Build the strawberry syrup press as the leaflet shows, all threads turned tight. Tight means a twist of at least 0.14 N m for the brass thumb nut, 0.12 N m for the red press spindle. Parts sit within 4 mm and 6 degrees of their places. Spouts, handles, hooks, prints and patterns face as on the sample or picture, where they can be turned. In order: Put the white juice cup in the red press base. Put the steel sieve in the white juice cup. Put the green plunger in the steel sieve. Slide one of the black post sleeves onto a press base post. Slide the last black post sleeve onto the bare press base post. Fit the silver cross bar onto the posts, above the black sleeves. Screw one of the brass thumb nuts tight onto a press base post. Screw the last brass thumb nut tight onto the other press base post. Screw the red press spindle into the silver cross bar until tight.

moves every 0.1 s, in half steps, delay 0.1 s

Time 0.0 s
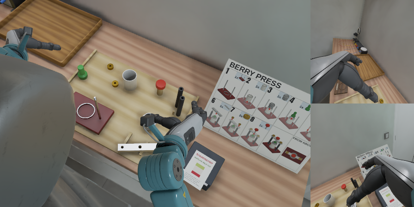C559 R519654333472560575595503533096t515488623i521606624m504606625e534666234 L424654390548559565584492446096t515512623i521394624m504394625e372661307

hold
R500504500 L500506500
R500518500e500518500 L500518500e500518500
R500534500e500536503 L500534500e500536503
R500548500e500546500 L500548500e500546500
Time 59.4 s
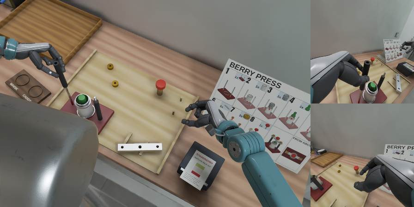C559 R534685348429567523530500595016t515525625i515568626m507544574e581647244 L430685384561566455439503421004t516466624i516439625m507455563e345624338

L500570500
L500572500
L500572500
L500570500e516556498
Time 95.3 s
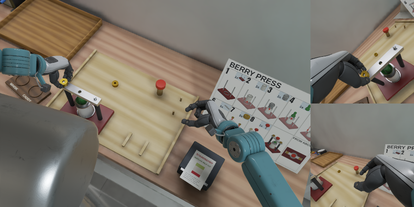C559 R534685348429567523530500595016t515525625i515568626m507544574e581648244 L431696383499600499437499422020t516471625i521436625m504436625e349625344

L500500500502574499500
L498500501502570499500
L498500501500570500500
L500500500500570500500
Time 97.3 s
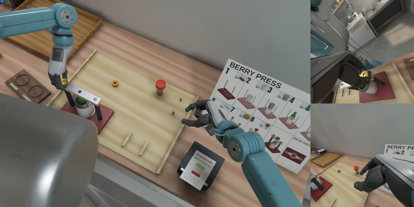C559 R534685348429567523530500595016t515525625i515568626m507544574e581647244 L431696384500600500515500599020t516471625i521436625m504436625e386631366

Lt499491497i500506498m500502499
Lt500498500i500501500m500501500
Lt500501500i500499500m500499500
Lt500501500i500499500m500498500
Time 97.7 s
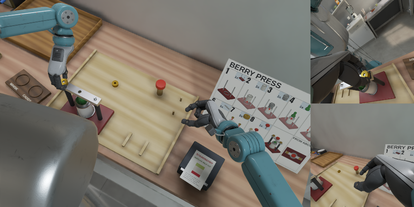C559 R534685348429567523530500595016t515525625i515568626m507544574e581647244 L431696384500600500515500599021t516471625i521435625m504436625e386631366

Lt500502500i500498500m500497500
Lt500502500i500497500m500497500
L500500500500500500500t499507499i500493500m500493500
Lt499506499i500495500m500496500
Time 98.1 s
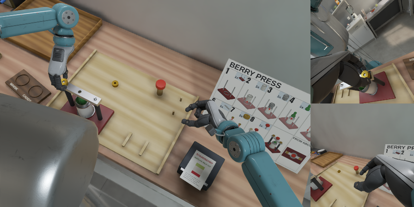C559 R534685348429567523530500595016t515525625i515568626m507544574e581647244 L431696384500600500516500599026t516474625i521433626m504433625e386631366

Lt499503499i500498500m500497500
hold
hold
hold
L499498498500474500500
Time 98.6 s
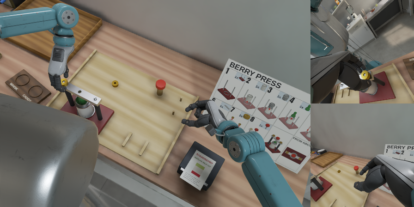C559 R534685348429567523530500595016t515525625i515568626m507544574e581647244 L431696384500600500516500599035t515479624i521429626m504428625e386631366

L499498498500444500500
L499498498500416500500e445496482
L500500500500400500500
L500500500500392500500
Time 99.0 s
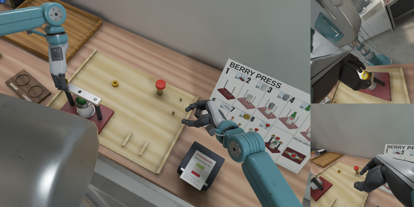C559 R534685348429567523530500595016t515525625i515568626m507544574e581647244 L431696384499600500471500596035t515479624i521429626m504428625e379631364

L500500500502390499500
L500498497502388499500e412474447
L500498497499390498500
L502498499499396498500
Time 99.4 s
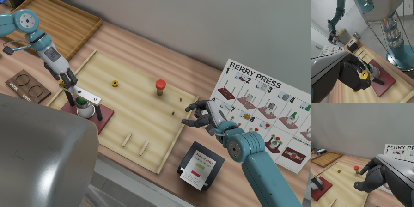C559 R534685348429566523530500595016t515525625i515568626m507544574e581647244 L431696383499600500411499546035t515479624i521429626m504428625e362628355

L500502500500404500500
L502500499502414499500
L502498499502424499500
L502500499499430498500
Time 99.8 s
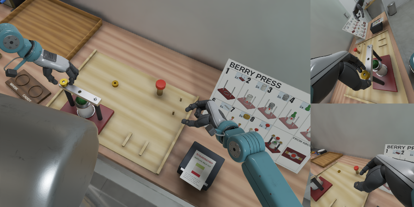C559 R534685348429567523530500595016t515525625i515568626m507544574e581647244 L431696383499600500402499481035t515479624i521429626m504428625e351624346

L503500500499432498500
L503500500500430500500
L501500502500428500500
L500500503502422499500
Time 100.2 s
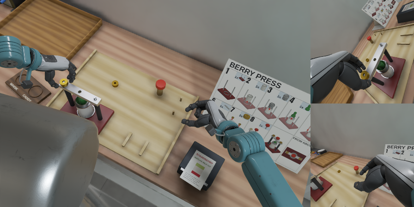C559 R534685348429567523530500595016t515525625i515568626m507544574e581647244 L431696383499600499427499431035t515479624i521429626m504428625e349624344

L500500503502408499500
L501498504503396500500
L501498504501390502500
L501498504500388500500e581542558
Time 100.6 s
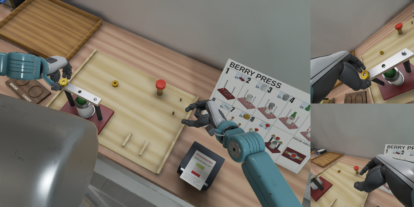C559 R534685348429567523530500595016t515525625i515568626m507544574e581647244 L431696384500600500480500402035t515479624i521429626m504428625e354628348

L500500503500388500500
L500500503501394502500t500496500i500505500m500504500
L500502500500410503500t500494500i500506500m500505500
L500502497500434503500i500506500m500505500
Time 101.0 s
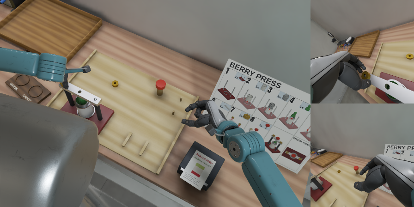C559 R534685348429567523530500595016t515525625i515568626m507544574e581647244 L431696384501600501554500416031t515477624i521431626m504430625e370637359

L499502498498470501500t500495500i500506500m500505500e526506510
L500502500498504501500t500496500i500506500m500505500
L500502500500530500500t500501500i500501500m500505500
L500502500500548500500m500505500
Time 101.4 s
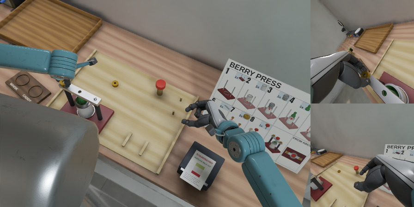C559 R534685348429567523530500595016t515525625i515568626m507544574e581648244 L431696384500600500566500425022t515473625i522436626m504436625e377640361

L500502500500566500500t500495499i499505498m500501499
L502500499500580500500t500490498i499509498
L500500497500584500500i500507498
L500500497500584500500t500490498m500502499
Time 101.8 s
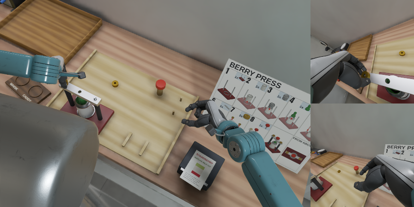C559 R534685348429566523530500595016t515525625i515568626m507544574e581648244 L431696384500600500522500402021t515473624i521437626m504437625e367635357

L499500498499584498500t501490498i500508498
L499500498499584498500t501489497i499509498m500503499
L499500498499584498500t501488497i499510497m500504499
L499500498500584500500
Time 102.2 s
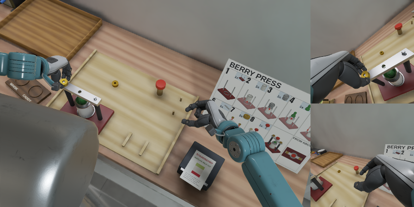C559 R534685348429566523530500595016t515525625i515568626m507544574e581648244 L431696384500600500455500411020t515472624i522437626m504437625e351627346

L499502498500580500500
L497502500497574500500
L497500500497570500500
L497500500499568498500
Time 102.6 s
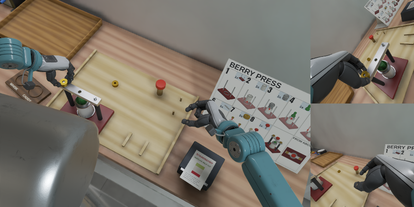C559 R534685348429567523530500595016t515525625i515568626m507544574e581648244 L431696383499600500418499442020t515471624i522437626m504437625e349624343

L497500500499568498500
L497500500498570501500e520502522
L498500501498574501500
L498500501499578498500
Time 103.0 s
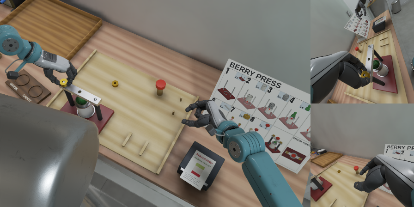C559 R534685348429567523530500595016t515525625i515568626m507544574e581647244 L431696383499600501401499489020t515471624i522437626m504437625e350624345

L497500500499582498500
L498500501498586501500
L498500501498586501500
L498500501498584501500e562512543
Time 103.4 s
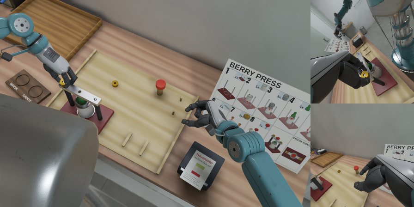C559 R534685348429567523530500595016t515525625i515568626m507544574e581647244 L431696383500600500416500554020t515471624i522437626m504437625e361629355

L498500501500584500500
L498500501500584500500
L498500501500584500500
L498500501501584502500
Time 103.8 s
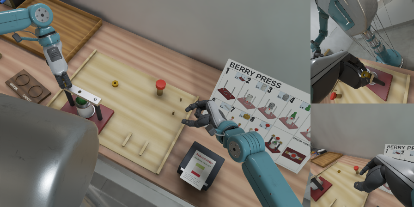C559 R534685348429567523530500595016t515525625i515568626m507544574e581647244 L431696383501600500462500592020t515471624i522437626m504437625e374631362

L500500500501582502500e561498526
L500500500500570503500
L501500502498552501500
L500500500500528500500
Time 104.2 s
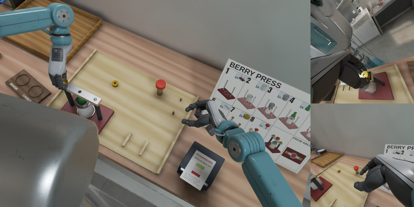C559 R534685348429567523530500595016t515525625i515568626m507544574e581647244 L431696384500600500508500600020t515472624i522437626m504437625e383631366

hold
hold
L500498500500504500500t502492498i499507498m500502499
L500498500500502500500t500498500i500502500m500501500
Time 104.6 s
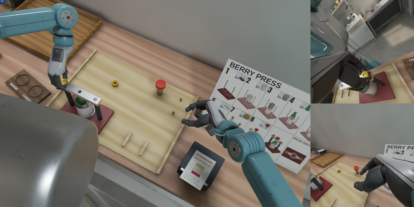C559 R534685348429567523530500595016t515525625i515568626m507544574e581647244 L431696384500600500516500599020t515472624i522437626m504437625e385631366

L500498500500478500500t500501500i500499500m500499500
L500498500500448500500t500501500i500499500m500498500
L500500500500420500500t500502500i500498500m500498500
L500500500500400500500t500502500i500498500m500497500e427490471
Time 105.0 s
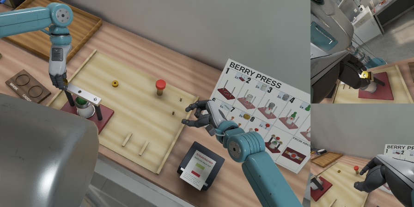C559 R534685348429567523530500595016t515525625i515568626m507544574e581647244 L431696384500600500484500599024t515474625i522435626m504435625e380631364

L499500498500392500500t500506500i500492499m500494500
L502498499500390500500t500504500i499492499m500494500
L502500499502390499500i499495500
L502500499502390499500
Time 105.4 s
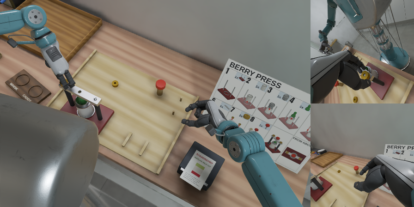C559 R534685348429567523530500595016t515525625i515568626m507544574e581648244 L431696384499600500425499566035t514478625i521428625m504429626e367629358

L500500500500396497500i500501500
L500500500500402497500t501500500
L502500499500412500500
L502498499500424500500
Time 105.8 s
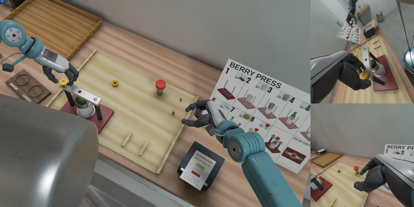C559 R534685348429567523530500595016t515525625i515568626m507544574e581648244 L431696384499600500400499498035t515478625i521429625m504428626e353626348

L502498499499430498500
L502502499499432498500
L502502499500432500500
L501500502500430500500
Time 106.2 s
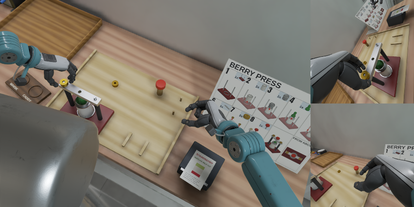C559 R534685348429567523530500595016t515525625i515568626m507544574e581648244 L431696383499600499414499450035t515478625i521429625m504428626e349624343

L501500502500426500500
L502500503502410499500
L501498504502396499500e541526539
L501498504503390500500
